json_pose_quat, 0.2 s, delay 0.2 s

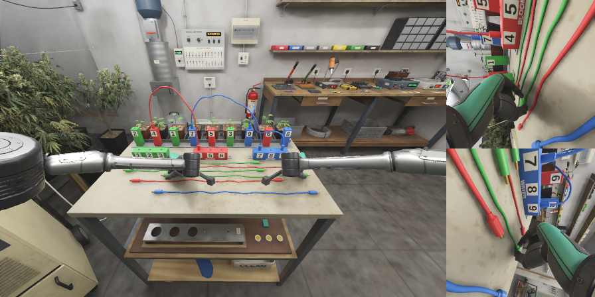R 580 -325 12, 0 -71 -70, 100 0 0, 0, tips 15 37 122, 16 60 124, 6 43 71, -10 40 62, -21 40 57. L 582 220 12, 1 71 -70, -100 0 -1, 7, tips 14 -32 124, 15 -64 126, 7 -43 74, -10 -40 66, -21 -39 59. Base. Head 0 28. Camera 147 0 451, 81 0 -58, 0 -100 0
{"right": {"position": [0.580, -0.325, 0.012], "rotation": [0.272, 0.653, 0.653, -0.271], "gripper": 0.000, "thumb": [0.015, 0.037, 0.122], "index": [0.016, 0.060, 0.124], "middle": [0.006, 0.043, 0.071], "ring": [-0.010, 0.040, 0.062], "little": [-0.021, 0.040, 0.057]}, "left": {"position": [0.582, 0.220, 0.012], "rotation": [0.277, -0.653, 0.651, 0.270], "gripper": 0.007, "thumb": [0.014, -0.032, 0.124], "index": [0.015, -0.064, 0.126], "middle": [0.007, -0.043, 0.074], "ring": [-0.010, -0.040, 0.066], "little": [-0.021, -0.039, 0.059]}, "base": [0.000, 0.000, 0.000], "head": [-0.001, 0.492]}

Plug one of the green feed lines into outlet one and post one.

{"right": {"position": [0.580, -0.325, 0.011], "rotation": [0.270, 0.652, 0.654, -0.272], "thumb": [0.018, 0.057, 0.114], "index": [0.020, 0.038, 0.114], "middle": [0.007, 0.043, 0.066], "ring": [-0.010, 0.040, 0.058], "little": [-0.021, 0.041, 0.054]}, "left": {"position": [0.581, 0.221, 0.011], "rotation": [0.275, -0.653, 0.651, 0.271], "gripper": 0.000, "thumb": [0.015, -0.037, 0.124], "index": [0.016, -0.053, 0.125], "ring": [-0.010, -0.041, 0.066]}}
